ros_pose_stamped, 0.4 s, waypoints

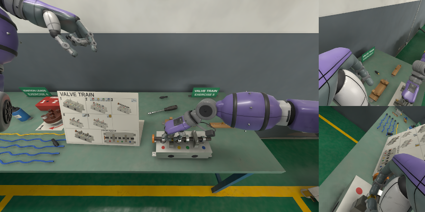R 378 -58 122, 0 5 -100, 1 100 5, 0, tips 18 35 106, 20 55 108, 7 45 63, -10 43 56. L 461 224 488, -40 -49 -77, -77 64 0, 25, tips 15 -19 125, 15 -75 125, 6 -43 74, -10 -40 66. Base. Head 0 42. Camera 116 0 576, 74 0 -67, 0 -100 0
right_pose: {position: {x: 0.3779, y: -0.0576, z: 0.1220}, orientation: {x: -0.005, y: -1.000, z: -0.023, w: 0.000}}
right_gripper: {position: 0.0000}
right_thumb: {thumb_x: 0.0177, thumb_y: 0.0349, thumb_z: 0.1062}
right_index: {index_x: 0.0196, index_y: 0.0553, index_z: 0.1081}
right_middle: {middle_x: 0.0067, middle_y: 0.0446, middle_z: 0.0629}
right_ring: {ring_x: -0.0099, ring_y: 0.0425, ring_z: 0.0559}
left_pose: {position: {x: 0.4614, y: 0.2236, z: 0.4882}, orientation: {x: 0.400, y: -0.853, z: 0.143, w: 0.304}}
left_gripper: {position: 0.0250}
left_thumb: {thumb_x: 0.0149, thumb_y: -0.0190, thumb_z: 0.1249}
left_index: {index_x: 0.0147, index_y: -0.0747, index_z: 0.1255}
left_middle: {middle_x: 0.0064, middle_y: -0.0433, middle_z: 0.0744}
left_ring: {ring_x: -0.0099, ring_y: -0.0402, ring_z: 0.0658}
base: {forward: 0.0000, left: 0.0000, turn_left: 0.000}
head: {pan: -0.001, tilt: 0.739}

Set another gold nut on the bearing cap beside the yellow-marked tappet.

right_pose: {position: {x: 0.3784, y: -0.0575, z: 0.1156}, orientation: {x: -0.005, y: -1.000, z: -0.023, w: 0.000}}
right_gripper: {position: 0.0002}
right_thumb: {thumb_x: 0.0187, thumb_y: 0.0426, thumb_z: 0.1027}
right_index: {index_x: 0.0205, index_y: 0.0481, index_z: 0.1034}
right_middle: {middle_x: 0.0067, middle_y: 0.0441, middle_z: 0.0635}
right_ring: {ring_x: -0.0099, ring_y: 0.0421, ring_z: 0.0561}
left_pose: {position: {x: 0.4615, y: 0.2236, z: 0.4882}, orientation: {x: 0.400, y: -0.853, z: 0.143, w: 0.304}}
left_gripper: {position: 0.0249}
left_thumb: {thumb_x: 0.0150, thumb_y: -0.0190, thumb_z: 0.1249}
left_index: {index_x: 0.0146, index_y: -0.0745, index_z: 0.1254}
left_middle: {middle_x: 0.0063, middle_y: -0.0434, middle_z: 0.0746}
base: {forward: 0.0000, left: -0.0002, turn_left: 0.000}
head: {pan: -0.002, tilt: 0.738}
